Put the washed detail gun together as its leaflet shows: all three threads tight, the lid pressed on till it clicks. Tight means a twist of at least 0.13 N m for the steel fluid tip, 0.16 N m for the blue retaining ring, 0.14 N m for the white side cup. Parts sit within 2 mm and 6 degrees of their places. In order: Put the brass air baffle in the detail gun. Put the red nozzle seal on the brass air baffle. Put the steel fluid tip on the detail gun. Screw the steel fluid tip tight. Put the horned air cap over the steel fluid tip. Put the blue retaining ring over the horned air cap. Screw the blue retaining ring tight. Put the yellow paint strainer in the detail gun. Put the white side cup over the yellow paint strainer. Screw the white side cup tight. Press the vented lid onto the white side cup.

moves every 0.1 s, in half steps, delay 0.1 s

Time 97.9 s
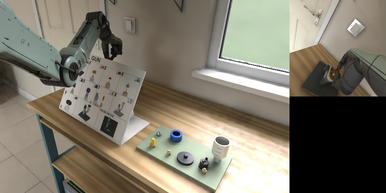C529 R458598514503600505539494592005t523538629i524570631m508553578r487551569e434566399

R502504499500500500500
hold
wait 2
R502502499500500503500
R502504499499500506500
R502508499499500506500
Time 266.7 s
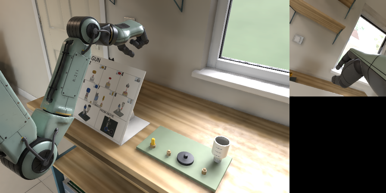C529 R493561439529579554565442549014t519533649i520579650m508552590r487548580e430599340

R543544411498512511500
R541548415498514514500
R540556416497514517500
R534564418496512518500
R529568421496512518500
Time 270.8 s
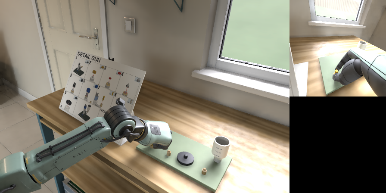C529 R510634397494589546598497518000t519542649i521569651m508553588r487548578e410600319

Rt501511497i502489496m500500496r500500496
Rm500500496r500500497
Rm500500496r500500497
Rt502511497m500500496r500501497
hold
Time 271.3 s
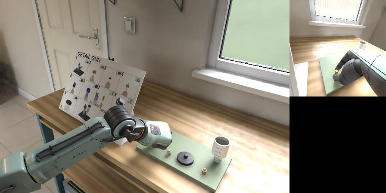C529 R510634397494589546598497518000t519542649i522568650m508552581r487549572e410600319

R500496500m500500496r500501497
R500482500
R500460500
R503434508502498493500m500501498r500501498
R507412517504494485500
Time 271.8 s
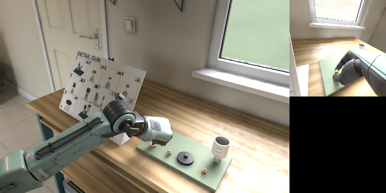C529 R510628397495589546598496518000t519542649i522568650m508552577r487550569e411600319

R514404532503492483500
R519406546503492483500
R524412557504492482500
R528418564506492481500
R527422570505492484500
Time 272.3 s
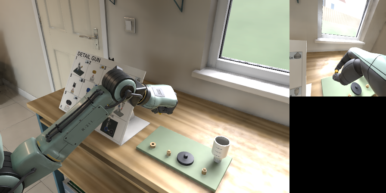C529 R517600410508587549594477525000t519542649i522568650m508553576r487551567e423600326

R525426574505490484500
R524430577505490484500
R522432581506490485500
R517434584506490485500
R513436588506492485500
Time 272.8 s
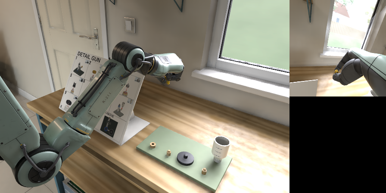C529 R523581433516583554587462532000t519542649i522568650m508553576r487551567e438597341

R504438589506492488500
R494440589506490491500t503512497i501490497m500501500r500501500
R481444589504490492500
R467450589502490496500
R449458585501490502500
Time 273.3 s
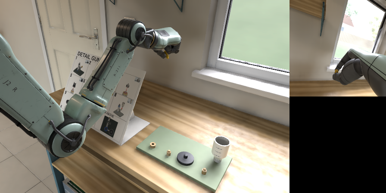C529 R521566455518579558581454538000t520543649i521569651m508554576r487552567e446592355

R434468579498490504500
R424482572496490508500
R417496566496490511500
R416510565494490512500
R418522563492490513500
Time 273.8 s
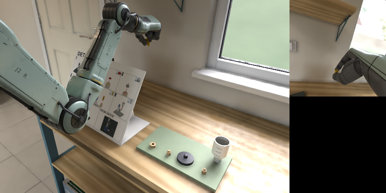C529 R499562478505583556580463547000t520543649i521569651m508554576r487552567e445585372

R424534566491490514500
R432544570491490514500
R444556572491490514500
R454566569491490514500
R468578564489492516500
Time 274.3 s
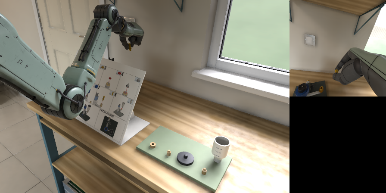C529 R482574495491587549579477557000t520543649i521569651m508554576r487552567e441582379

R479584555489492516500
R490576537487492517500
R497566520487492517500
R503542508492496513500
R506524501496498508500
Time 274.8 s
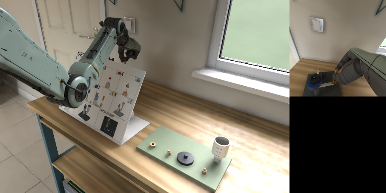C529 R476595506473589536577497564000t520543649i521569651m508554576r487552567e443576386

R503508498
R502502499
R500500500500500500500
hold
hold
R499510498502500499500
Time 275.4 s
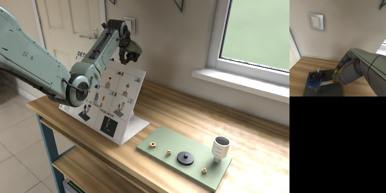C529 R477596506472589535576499565000t520543649i521569651m508554576r487552567e444576387

R498518497505500496500
R499520498
R500518500
R500510500
Rt501510496i502488496
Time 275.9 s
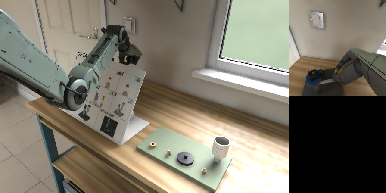C529 R476600505473589537576496565000t520543649i521569651m508554576r487552567e443578384

hold
hold
hold
R500504500
R500506500
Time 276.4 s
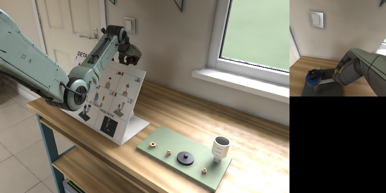C529 R476600505473589537576496565000t520542648i522569650m508554576r487552567e443578384

R500508500
R500506500
R500506500499500498500
R500506500
R500508500
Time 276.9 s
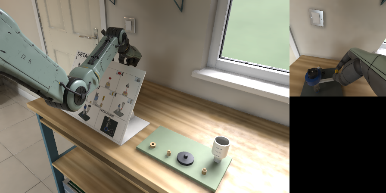C529 R476602505474589537576496565000t520542648i522569650m508554576r487552567e442578384

R499508498
hold
hold
Rt501508498i501492497
Rt500503499i500497499
Rt500499500i500501500
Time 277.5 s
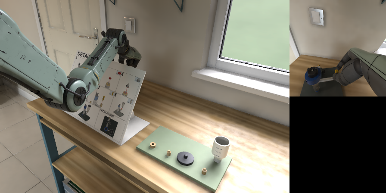C529 R476603505474589537576496565000t520542648i522569650m508554576r487552567e442578384

hold
Rt500499500i500501500
hold
Rt500497500i499503500
Rt500494500i499508499m500499503r500499503
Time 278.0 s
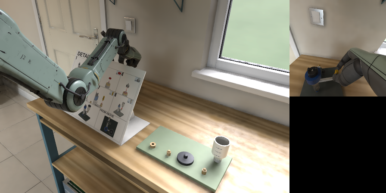C529 R476603505474589537576496565003t519540648i521571650m508554576r487552567e442578384

Rt500493500m500499504r500499506
Rt500496500i499505500m500499509r500499506
Rm500500506r500499507
Rm500501505r500499506
Rm500500503r500498505
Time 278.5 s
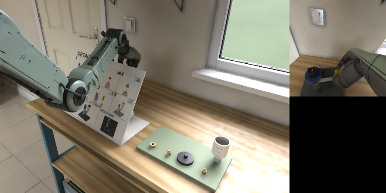C529 R476603505474589537576496565014t519534648i520579650m508553584r487550576e442578384

Rm500500503
Rm500500503
hold
Rm500500502
R500496500
R500482500
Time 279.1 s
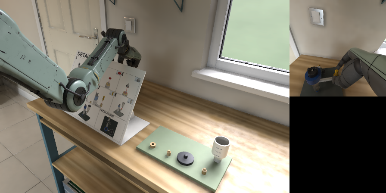C529 R476603505474589537576496565014t519533648i520579650m508553589r487548579e442578384

R503464498502500499500t500498500i500502500
R511446484506500491500t500495500i499505500
R522438466510502483500t500491501i499508500
R537442443509502478500t500490500i499510500
R552454426511502477500t501489500i500511500
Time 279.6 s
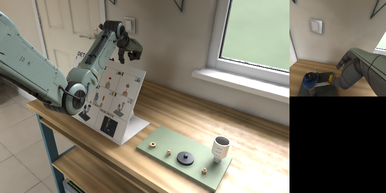C529 R480591500482589542576486563023t519527649i520585650m508553590r487548579e442580382

R563466421511504477500t500489500i500511500
R568476420509504478500t500492500
R569482422508504477500
R572488422508504477500
R574490422509506478500
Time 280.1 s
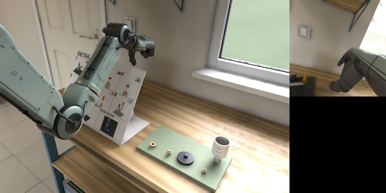C529 R498582479503587550572464559042t519514649i519598650m508553590r487548579e442589366

R576494424507506480500
R576496424505506479500
R577498426506508481500
R576500428504508482500
R575504427501508484500
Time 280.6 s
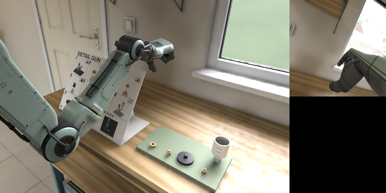C529 R522580456524580554566446551042t519514649i519598650m508553590r487548579e443594350

R575506427499508488500
R575508427497508492500
R575508427495508496500
R574510425490508500500
R572514422487508502500
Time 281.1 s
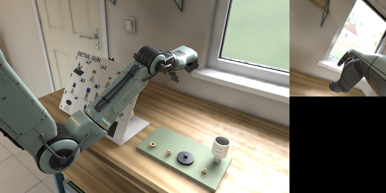C529 R541582438532580550566443549042t519514649i519598650m508553590r487548579e445595345

R568516420485508506500
R564518418483508510500
R558520417481508511500
R553526414481506511500
R546530411480506513500
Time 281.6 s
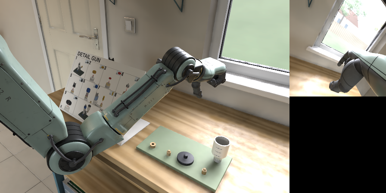C529 R559588414528589535574456552042t519514649i519598650m508553590r487548579e455593342

R538534410479506515500
R529542409479506515500
R520550413479504515500
R513558420479504515500
R507558442477504517500
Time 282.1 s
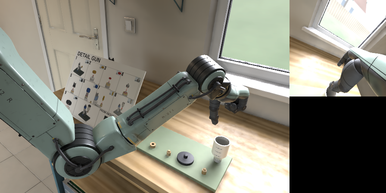C529 R567602386514598515581480555043t519514649i519598650m508553590r487548579e463590336

R502552466479504518500
R502536486484502515500
R502520499487502510500
R500508503
hold
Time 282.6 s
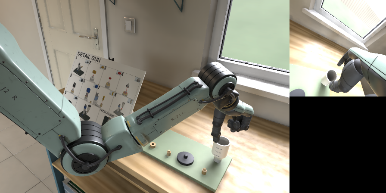C529 R567611381503600502584497555043t519514649i519598650m508553590r487548579e466588337

hold
hold
R500500500
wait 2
R498518501
R497536502
R498540501
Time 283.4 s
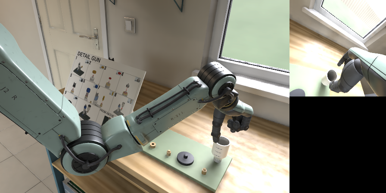C529 R567612381503600502584497555043t519514649i519598650m508553590r487548579e466588338

R501534502500500500500
R500530500
R500526500
R500516500
R500504500500500500500
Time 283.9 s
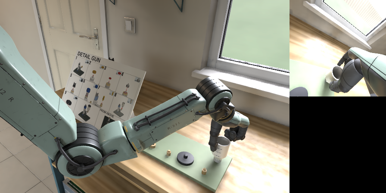C529 R567622382502600501584497555043t519514649i519598650m508553590r487548579e463590337

hold
Rt500503500i500499500
R500500500t500506500i500495500
hold
Rt500505500i500495500
Rt500504500i500494500
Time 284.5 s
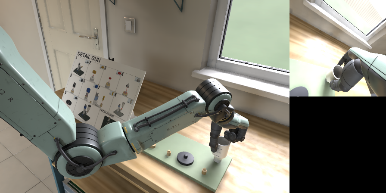C529 R567622382503600501584497555036t519519649i519594650m508553590r487548579e463590337

Ri500494500
Rt500503500i500494500
Rt500502499i500497499
Rt501506499i501494499m500499498r500501498
Rt501510498i501490498m500499496r500500496
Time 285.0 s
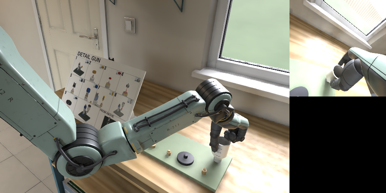C529 R567622382503600501584497555031t519521649i519589650m508553589r487548579e463590337

Rt501510499
Rt500511499i501490499m500500496r500500497
Rm500500496r500500497
Rm500500496r500500497
Ri502489498m500500496r500501497
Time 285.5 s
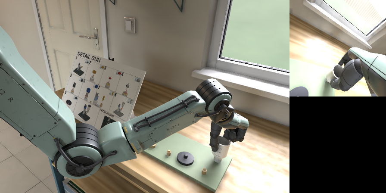C529 R567622382503600501584497555029t519523649i519588650m508552584r487548574e463590337

R500496500m500500496r500501497
R500482500
R498466501m500501497r500501497
R498452504502498496500
R496444511506496491500
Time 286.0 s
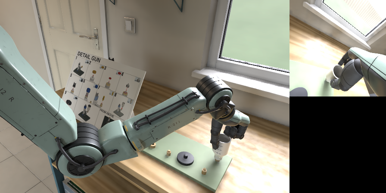C529 R567619382503600502584497555029t519522649i520588650m508552578r487550570e464589337

R486438535510496487500m500501499r500502499
R477438559514494482500
R470442577515494479500
R465448583515494479500
R461456586516492481500
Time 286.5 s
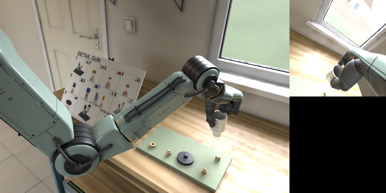C529 R562601397519597513579477557030t519522649i520588650m508554576r487552568e458592340

R461460586517492480500
R457462587517492480500
R454464586516490481500
R451468586515490484500
R451468586516492485500
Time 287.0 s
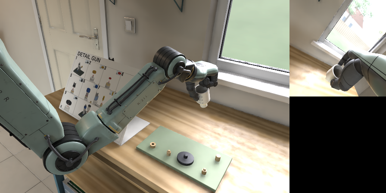C529 R551590421534589529568455558030t519522649i520588650m508554576r487552568e450594344

R450470584516492485500
R447472584515490486500
R445474583510490490500
R445474583507490492500
R443474584505490496500
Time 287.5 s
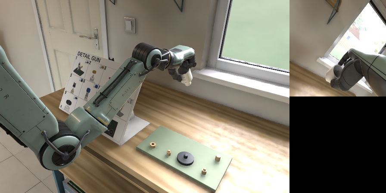C529 R538582443541581541558442557030t519522649i520588650m508554576r487552568e445594348

R442476583502490499500
R438474581497490502500
R437476579493490508500
R435478580490490510500
R434478579488490511500t502510498i501490498
